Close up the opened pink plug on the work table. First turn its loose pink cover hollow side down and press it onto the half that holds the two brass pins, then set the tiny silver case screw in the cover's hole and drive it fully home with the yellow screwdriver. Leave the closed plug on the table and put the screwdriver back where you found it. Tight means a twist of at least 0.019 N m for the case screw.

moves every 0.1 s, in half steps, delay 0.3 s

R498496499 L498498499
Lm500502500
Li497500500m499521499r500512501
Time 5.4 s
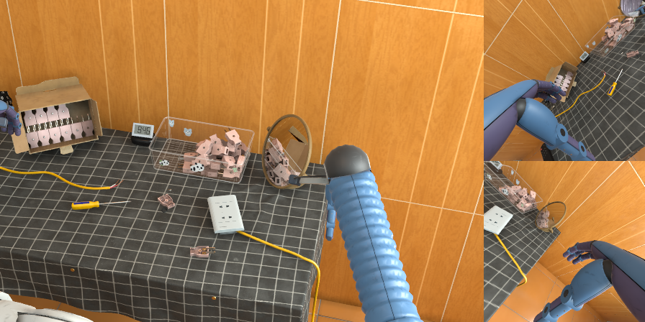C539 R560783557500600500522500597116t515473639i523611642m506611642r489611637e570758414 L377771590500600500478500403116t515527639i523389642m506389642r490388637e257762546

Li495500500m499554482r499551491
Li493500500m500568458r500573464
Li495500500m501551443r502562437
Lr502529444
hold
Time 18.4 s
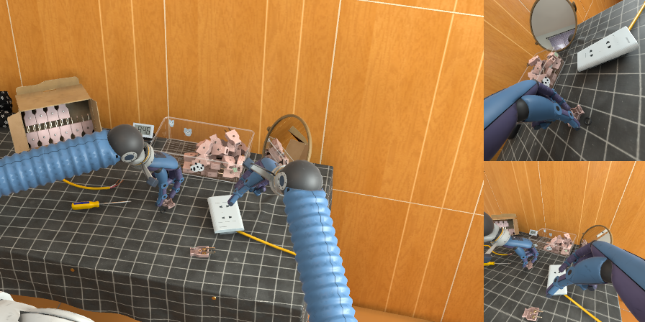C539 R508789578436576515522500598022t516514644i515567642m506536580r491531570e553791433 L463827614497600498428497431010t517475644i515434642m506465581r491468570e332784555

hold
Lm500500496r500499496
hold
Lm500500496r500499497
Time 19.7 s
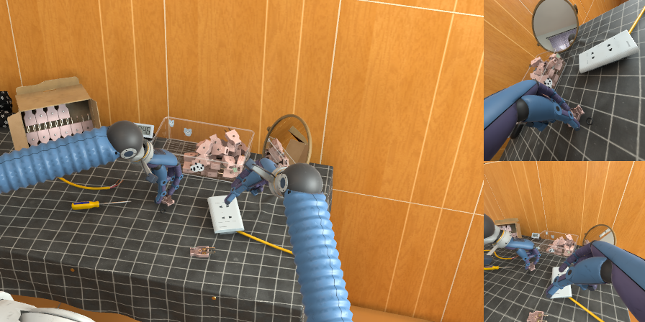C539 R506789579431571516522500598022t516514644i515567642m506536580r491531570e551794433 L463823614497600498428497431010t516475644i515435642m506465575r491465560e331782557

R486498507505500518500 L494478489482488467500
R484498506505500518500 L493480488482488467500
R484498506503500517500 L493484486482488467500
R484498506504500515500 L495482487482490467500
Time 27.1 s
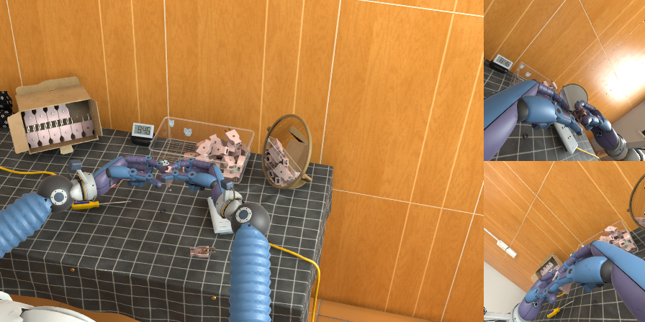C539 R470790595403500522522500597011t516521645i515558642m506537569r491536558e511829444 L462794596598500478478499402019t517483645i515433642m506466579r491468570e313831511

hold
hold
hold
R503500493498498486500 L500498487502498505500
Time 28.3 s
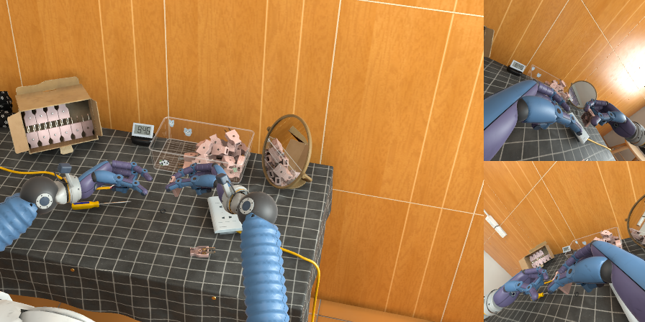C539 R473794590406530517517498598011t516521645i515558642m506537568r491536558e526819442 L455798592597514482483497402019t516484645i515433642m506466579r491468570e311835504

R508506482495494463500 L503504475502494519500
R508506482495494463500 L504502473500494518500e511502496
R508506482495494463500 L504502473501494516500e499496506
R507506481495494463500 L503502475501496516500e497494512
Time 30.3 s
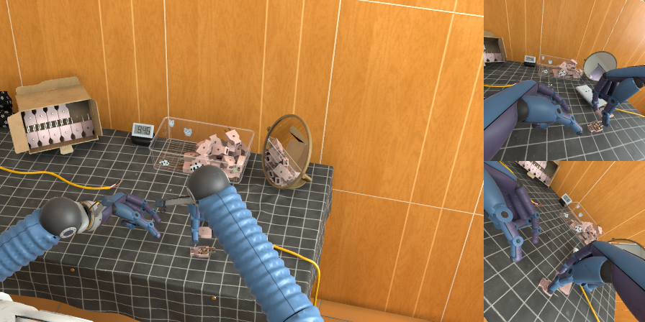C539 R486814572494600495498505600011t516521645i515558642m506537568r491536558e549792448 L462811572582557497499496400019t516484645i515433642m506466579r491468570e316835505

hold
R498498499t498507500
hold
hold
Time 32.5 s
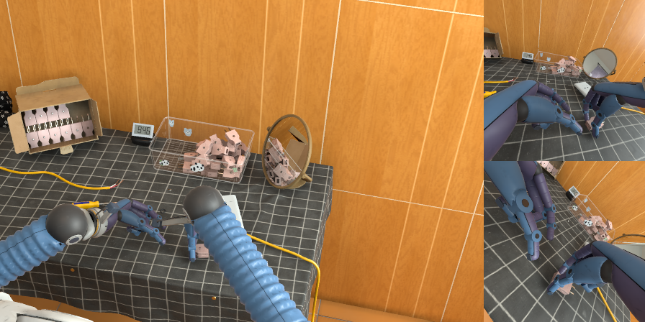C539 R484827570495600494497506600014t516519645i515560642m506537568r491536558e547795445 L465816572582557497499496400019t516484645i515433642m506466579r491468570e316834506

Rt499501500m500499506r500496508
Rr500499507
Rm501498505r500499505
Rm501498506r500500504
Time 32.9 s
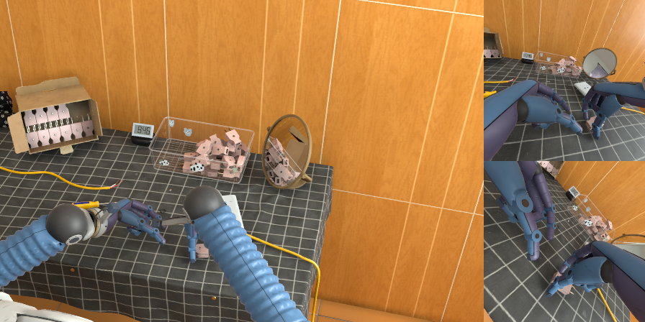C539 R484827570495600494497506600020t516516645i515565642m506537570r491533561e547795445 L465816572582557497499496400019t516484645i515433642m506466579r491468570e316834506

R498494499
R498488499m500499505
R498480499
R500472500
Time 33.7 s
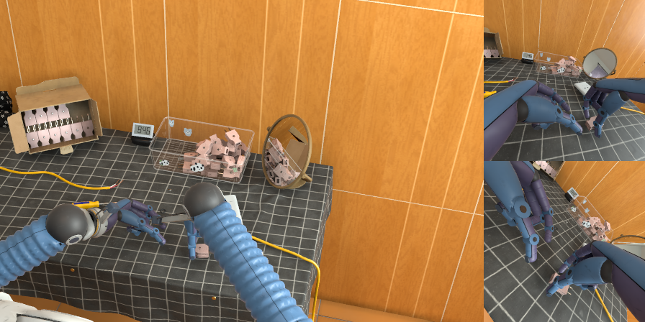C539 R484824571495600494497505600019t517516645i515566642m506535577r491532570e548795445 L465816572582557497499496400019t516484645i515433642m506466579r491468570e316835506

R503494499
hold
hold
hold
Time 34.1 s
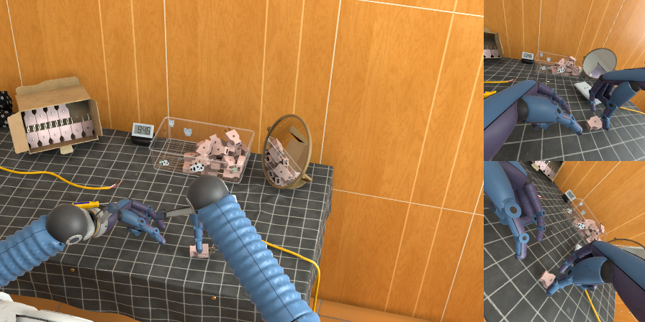C539 R488819571500600496495504600019t517516645i515566642m506535577r491532570e550792446 L465816571582557497499496400019t516484645i515433642m506466579r491468570e316834506

R496498498501500498500i500496500m501499503
R496500498t498503500i500494500
R496502498
R498502499i500494500
R498502499t498503500i500494500
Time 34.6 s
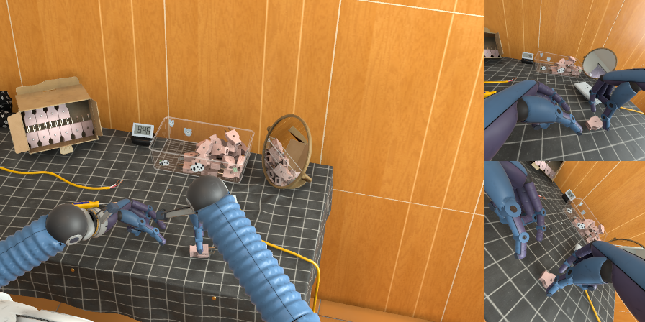C539 R488820571500600496495504600019t516516645i515565642m506535578r491532570e550792446 L465816572582557497499496400019t516484645i515433642m506466579r491468570e316834506

Rt498503499i500494499
R498500499i500494499
R498500499t498503500i500494500
R498502499t498505500
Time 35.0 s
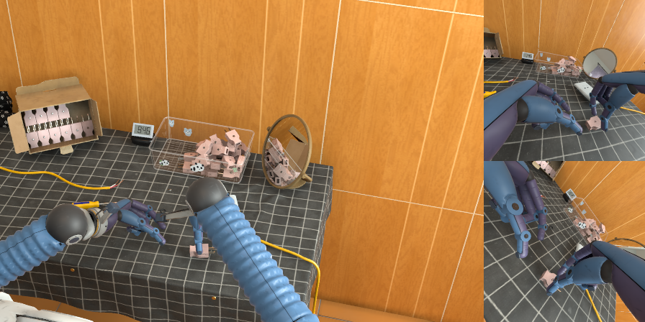C539 R488821571501600496495504600013t517518645i515557643m507535578r491532570e549792445 L465816572582557497499496400019t516484645i515433642m506466579r491468570e316834506

Rt498505500i500495500
R499500497i500494500
R499500497t498504500
R498502499t498504500
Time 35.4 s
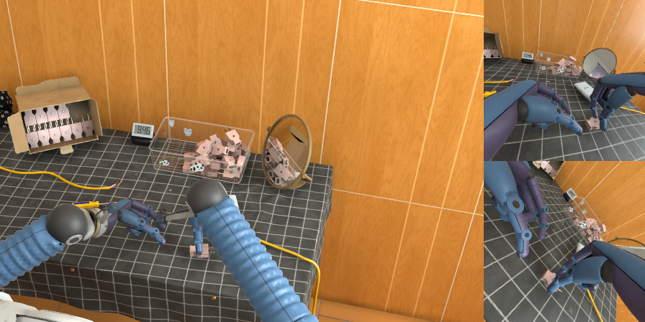C539 R488822571501600496495504600008t517520645i515551643m507536578r491532570e549792445 L465816572582557497499496400019t516484645i515433642m506466579r491468570e316834506

Rt498504500m500498502
R498500499
Rt498504500
hold
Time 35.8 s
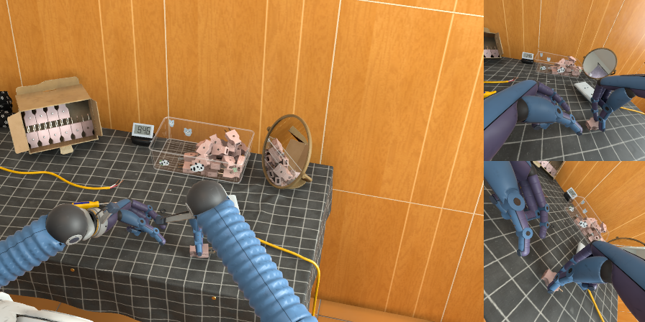C539 R488823571501600496495504600004t517522645i515545643m507536578r491532570e549793445 L465816572582557497499496400019t516484645i515433642m506466579r491468570e316834506

Rt498504499m500499503
Rm500499502
hold
Rt498505500
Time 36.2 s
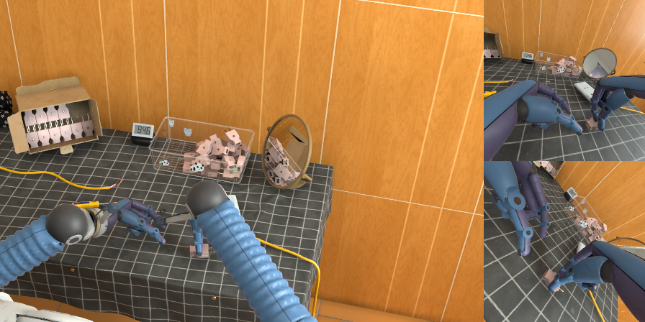C539 R488823571501600496495504600002t517523645i515545642m507536578r491532570e549793445 L465816572582557497499496400019t516484645i515433642m506466579r491468570e316834506

R498500499t498505500
R498504499
R498506499
R499508497t499504499
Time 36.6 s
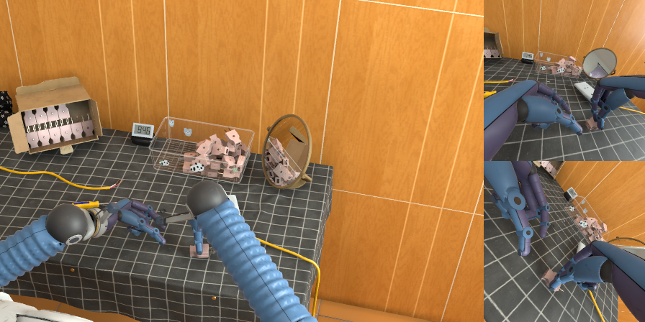C539 R488823571501600496495504600000t517526644i515545642m506536579r491532570e549793445 L465816572582557497499496400019t516484645i515433642m506466579r491468570e316835506

R499508497
Rt499505499
R499510497t498505499
hold
Rt499505499
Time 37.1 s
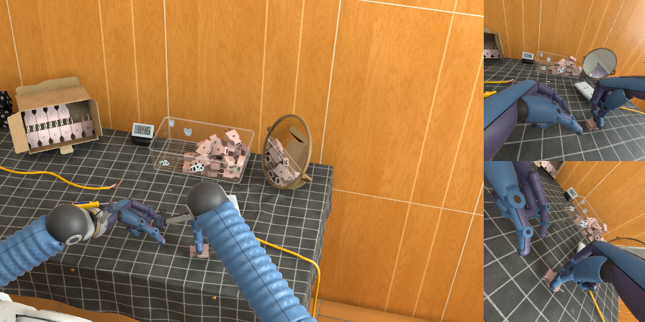C539 R488824571501600496495504600000t517529644i515544642m506536579r491532570e549793445 L465816571582557497499496400019t516484645i515433642m506466579r491468570e316834506

hold
Rt499505499
hold
hold
Rt499505499
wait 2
Rt498505499
R499508497t498503500i500498499
Rt499507500i501494498m500498499r500500498
R500506496t499511500i502491496m500500496r500500496
R498506495t500513499i502490496
Rm500500496r500500496
Rt499512499m500500496r500501496
R498508495
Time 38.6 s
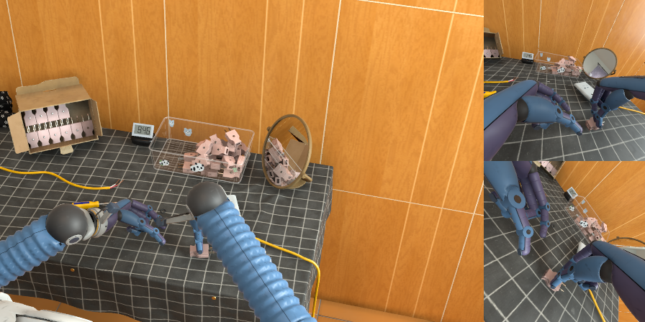C539 R488824571501600496495504600000t516531644i516543642m506536578r491532568e549793444 L465816572582557497499496400019t516484645i515433642m506466579r491468570e316835506

Rm500500496r500501497
Rr500501497
Rr500501497
Rm501500496r500501497
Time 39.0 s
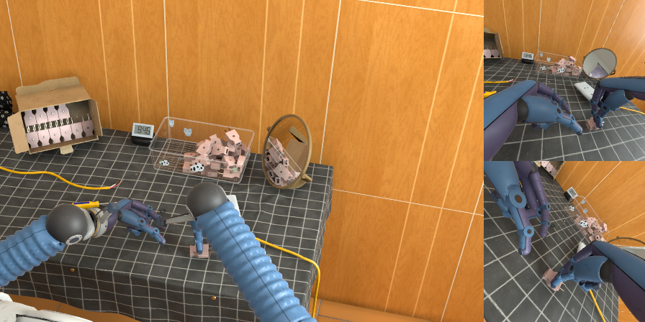C539 R488824571501600496495504600000t516532644i516543642m506537576r491533563e549793444 L465816572582557497499496400019t516484645i515433642m506466579r491468570e316834506

Rr500501498
Rr500502498
Rm500500496
hold
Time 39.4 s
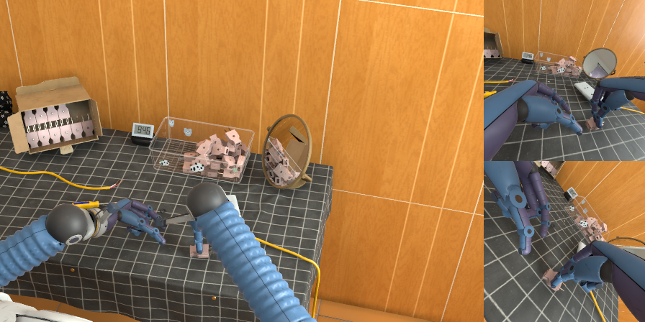C539 R488824571501600496495504600000t516532644i516543642m506537575r491534559e549793444 L465816571582557497499496400019t516484645i515433642m506466579r491468570e316834506

hold
R500504496
R500500496m500500496
R499494497
R499486497t499512499
R496478498m501500496
R496472498
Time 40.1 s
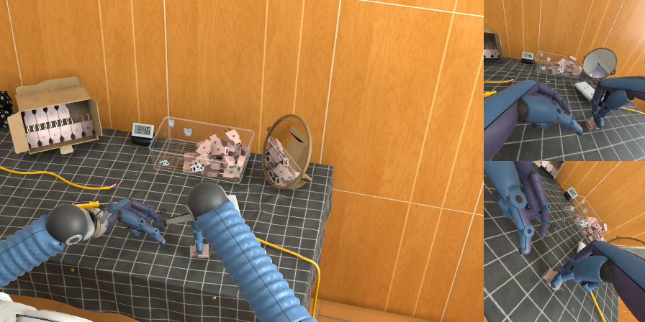C539 R488823570501600496495504600000t516532644i516544642m506538573r491536558e549793444 L465816572582557497499496400019t516484645i515433642m506466579r491468570e316835506

R498472499
R500476500m500500496
R498486499
hold
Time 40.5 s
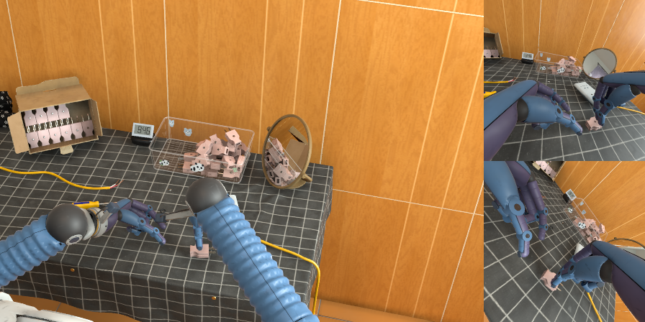C539 R488820570501600496495504600000t516533644i516544642m507538572r491536558e550792445 L465816572582557497499497400019t516484645i515433642m506466579r491468570e316835506

hold
Rt499503500i500498499
Rm500498498r500499502
Rm500498499r500498503
Rt499503499m500498501r500498504
R495480515500492500500t499502500i500499499r500499503 L503498499
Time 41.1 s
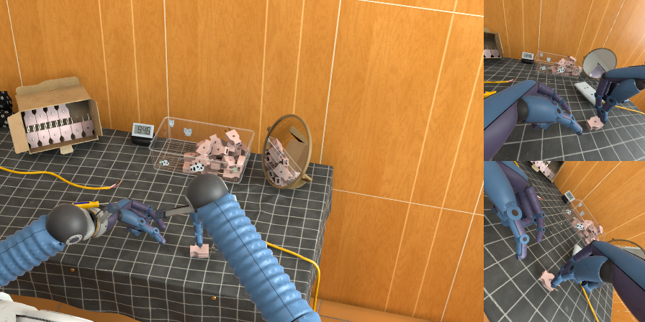C539 R488818570501600496495504600000t516533644i516544642m506538571r491536558e550791446 L465816572582557497499496400019t516484645i515433642m506466579r491468570e316834506

R488452545500480500500t499498500i500506500m500500503r500499505 L507502499
R480440566500470500500t499493500i500512500m500497507r500499507 L510504498
R473454571500466500500t499492500i500514501r500499507 L510506498
R470478570500464500500m500499506r500499505 L510506498500502500500
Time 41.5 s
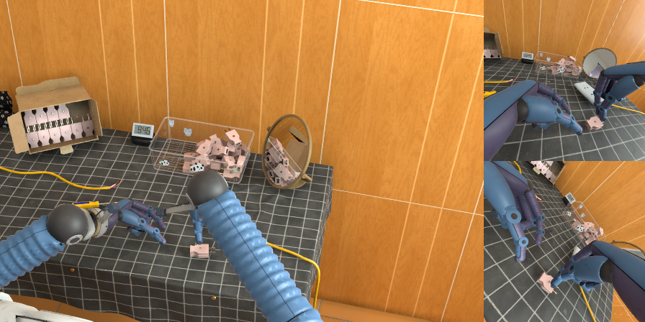C539 R487815573501600496491504600000t516532644i515545642m506537572r491533562e550791447 L465816572582557497499497400019t516484645i515433642m506466579r491468570e316835506

R468498569500462500500t499496499 L512504499
R467508566500462500500m500500504 L511504501
R467510566502464501500m500500503 L510504498
R465512565502464501500m500500503 L510504498
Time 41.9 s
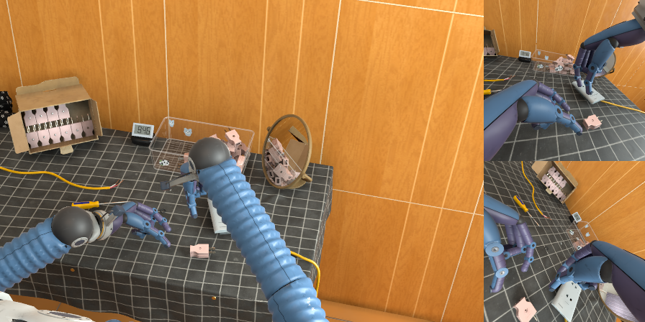C539 R482808588502600495467505594007t516525644i515559643m506535578r491532570e545788462 L468818571582557496498496400019t516484645i515433642m506466579r491468570e318835505

R465512565502462501500 L512504499500502500500
R468514564500462500500 L512506499
R468512564500464500500i500499499 L510506498
R468514564502466501500 L510506498
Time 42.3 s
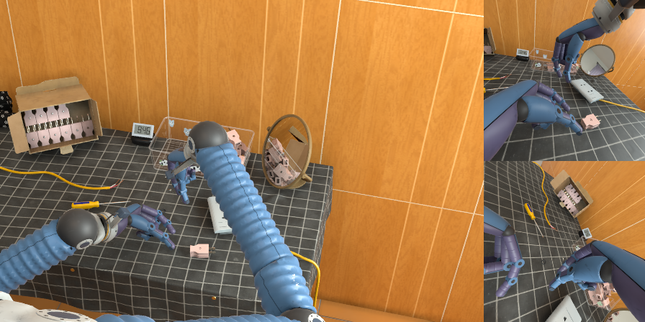C539 R475812602503600496442505582006t517527644i515560643m506535580r491532571e537788476 L470819571582557496498496400019t516484645i515433642m506466579r491468570e320835505

R468518563502468501500 L510504498
R474528556500476500500 L512504499500502500500
R482538549501488498500 L512504499
R489536532 L508502497
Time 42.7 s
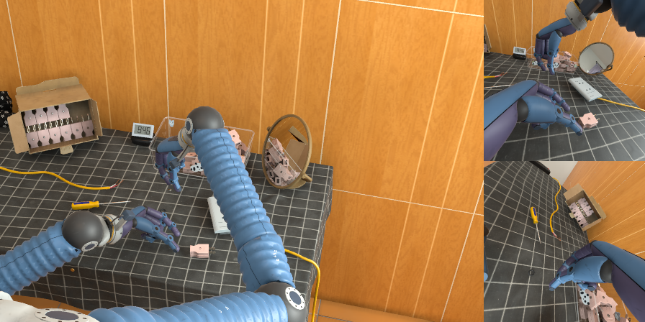C539 R469816616503600497423504564005t517527644i516559642m506535580r491532571e527786491 L473821571582557495497496400019t516484645i515433642m506466579r491468570e322835505

R496516514t499496498 L504500497
Le498496508
hold
hold
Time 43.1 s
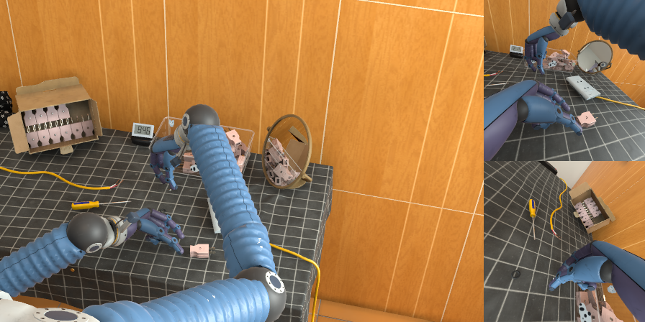C539 R466823625504600497418505557005t517527644i516559642m506535580r491532571e518786500 L475823571582557495496496400019t516484645i515433642m506466579r491468570e324835505

R498496499
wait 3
R500504500502494501500 L511504496500498500500
R502512501502490501500 L522512495499496502500
R504514500500490500500 L527516495
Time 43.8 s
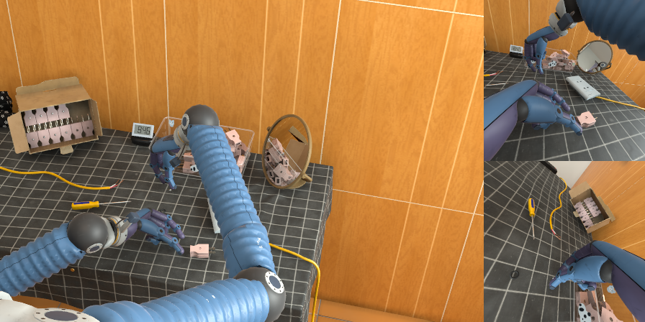C539 R466823625504600497418505557003t517529644i516560642m506535581r491532571e518786500 L475823571582557495496496400019t516484645i515433642m506466579r491468570e324835505

R504512500500494500500 L521512497500498500500
R500508500 L517510497
R496504498500498500500 L512508497
L505504498
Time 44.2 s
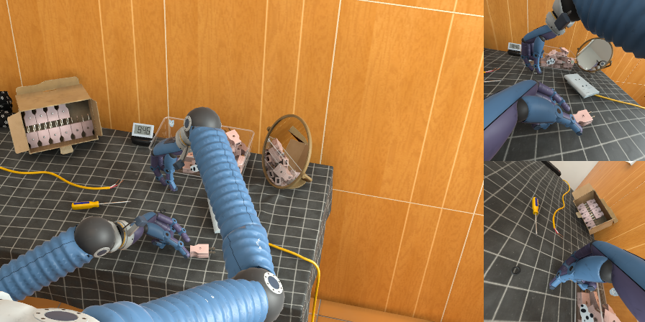C539 R467826625504600498415504553003t517529644i516560642m506535581r491532571e517787500 L479826571581558496498496400019t516484645i515433642m506466579r491468570e328836504

hold
L498498499
hold
Ri499499501
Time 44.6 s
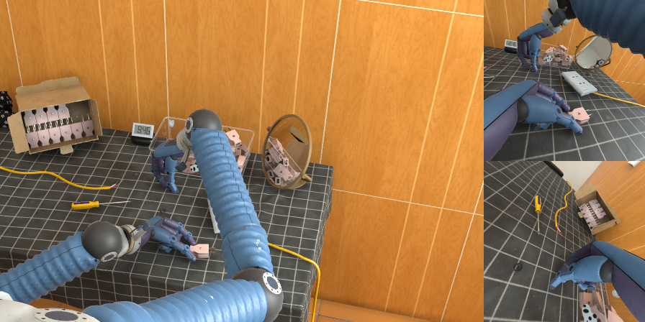C539 R467827626503600498414504551003t517529644i516559642m506535581r491532571e516787500 L482828570582558496498496400019t516484645i515433642m506466579r491468570e331836502

Rt498494499
Ri499499500
Rt498502499i500498500
Rt498504499i500494500
Ri500495500 Li500499500
Rt499504499i500494500m500499500
Rt499504499i500494500m500499500
Rt498505499i500494499
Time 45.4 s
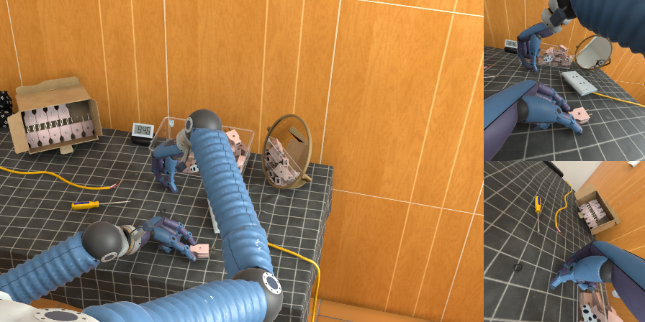C539 R467827626503600498414504551000t517531644i515557643m506535581r491532571e516787500 L482828570582558496498496400019t516484645i515433642m506466579r491468570e331836502

Rt498500500i500493499
Rt499503500i501495498m500499499
Rt499505500i501494498m501500496r500500497 Li499499500
Rr500500496
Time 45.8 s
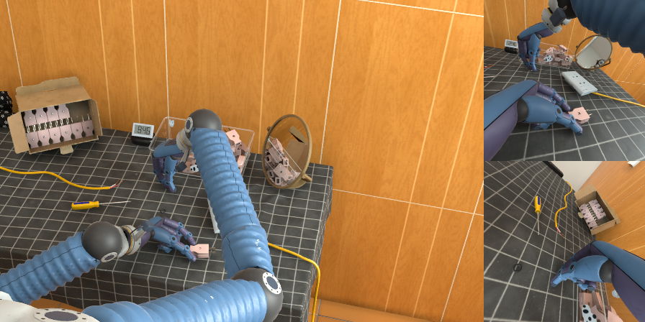C539 R467827626503600498414504551000t517535644i515551643m506535581r491532571e516787500 L482828570582558496498496400019t516484645i515433642m506466579r491468570e331837502

Rm500500496
Rm500500496r500501497
Rr500501497
hold
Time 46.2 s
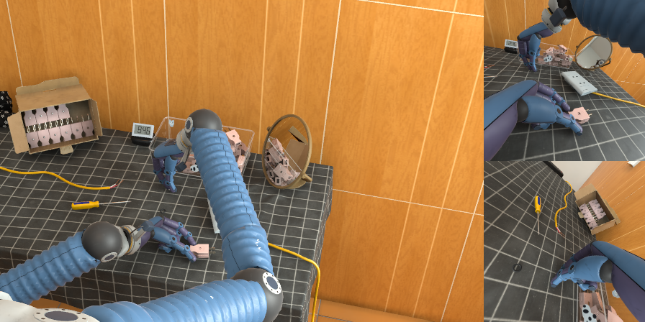C539 R467827626503600498414504551000t516534644i515550643m507535579r491532568e516787500 L482828570582558496498496400019t516484645i515433642m506466579r491468570e331837502

hold
R501488498t499509499i501492496m500500496r500501498 L498496499t498497500i500502501
R504472495t499510499r500501497 Lt498496500i500504501
R517444483500502500500i501491496r500501497 Lt498496500i500505500
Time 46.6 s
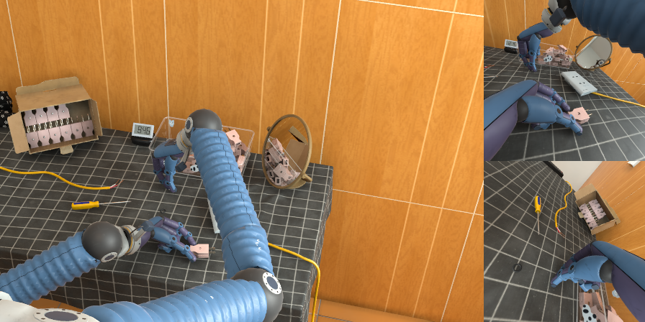C539 R467827626503600498414504551000t516534644i515550643m506535578r491533564e516787500 L482828570582558496498496400019t516484645i515433642m506466579r491468570e331836502

R530428470499504502500m500500496r500501497e539478483 Lt499496500i500506500
R533442467498516504500r500501497 Lt499496500i500506500
R529470472497528507500 Li500506500
R524490472495536511500r499501498 Lt499496499i500507499
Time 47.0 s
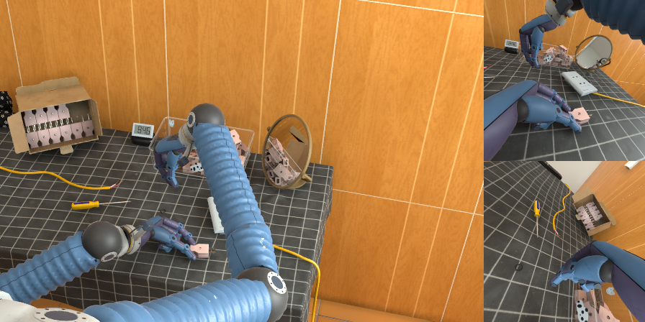C539 R469820623503600498415504552000t516535644i515551643m506536578r491534561e519786499 L482828570582558496498496400014t516480645i515437643m506465579r491468570e331837502

R525492470493536510500 Lt498498500i500504498
R525494470493536510500 Lt499494500i501507497m501500498r500500498
R525492470496536509500 Lt499495500i501506497m501500496r500500496
R526496468496536509500 L498496499t499496500i500504499
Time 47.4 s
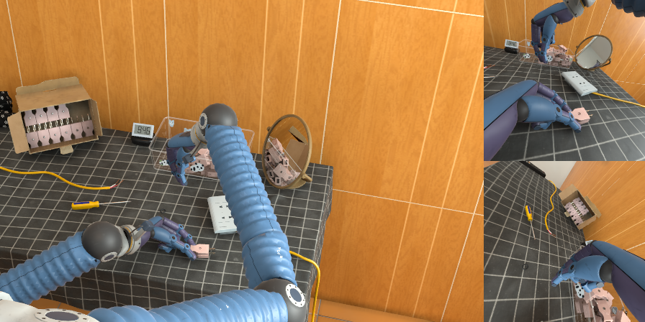C539 R475814618498600496425501566000t516536644i515551643m506536577r491535558e527785492 L482828570582558496498496400010t516479645i515441643m506465579r491468570e331837502

R523494469496536509500 Lt498497500m500500496r500499496
R525494470495536511500 Lm500500496
R525494470495536511500 Lr500499498
R526494468494536508500
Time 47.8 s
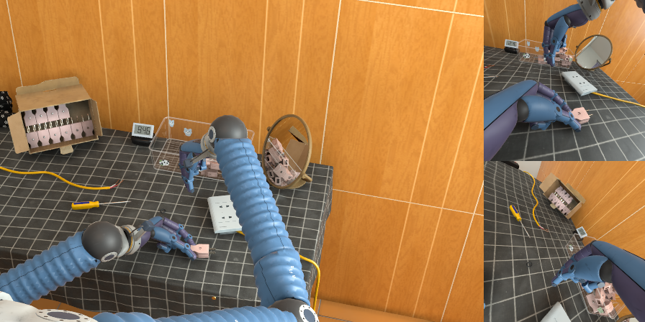C539 R481814611488599494447499585000t516536644i515551643m506536577r490535558e533788482 L482828570582558496498496400010t517478645i515441642m507465577r491468566e331837502

R524496467494536508500
R526494468496536509500
R522494466496536509500
R521494465496536509500
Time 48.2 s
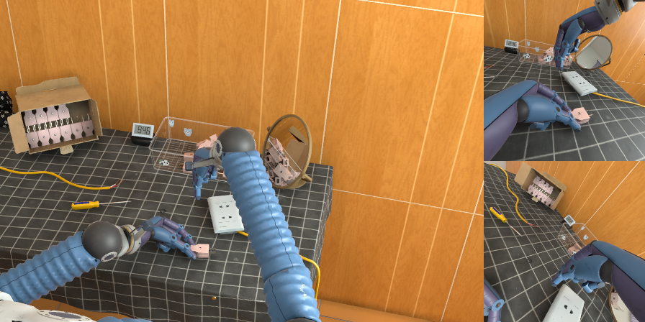C539 R486813604479598494472500596000t516536644i515551643m506536577r490535558e538791473 L482828570582558496498496400010t516478644i515441643m506465576r491467564e331837502

R516498461496534509500
R508504440495522506500e525502441
R501506414496510503500
R494508400
